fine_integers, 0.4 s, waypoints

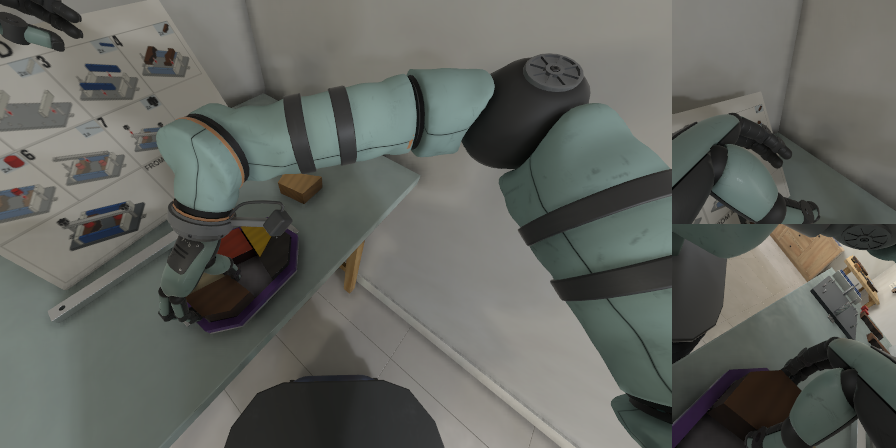R 313 167 46, 1 0 -100, -78 63 0, 54, tips 13 6 105, 17 73 106, 4 73 105. L 471 245 301, 28 -77 -57, -94 -34 0, 45, tips 13 -10 104, 17 -68 105, 3 -69 105. Base. Camera 207 1 368, 57 -2 -82, -2 -100 1
31274,16702,4563,-13523,28300,-20,5424,1326,617,10490,1729,7257,10565,417,7344,10529,47100,24472,30094,19653,-13769,10238,4549,1288,-1017,10445,1735,-6797,10530,331,-6855,10530,0,0,0

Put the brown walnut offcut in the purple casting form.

30995,16791,3601,-13413,28361,-24,3926,1327,2417,10290,1757,6126,10451,448,6721,10481,47090,24463,30100,19660,-13772,10228,4531,1249,-992,10443,1730,-6820,10529,336,-6879,10529,-2,-5,-2
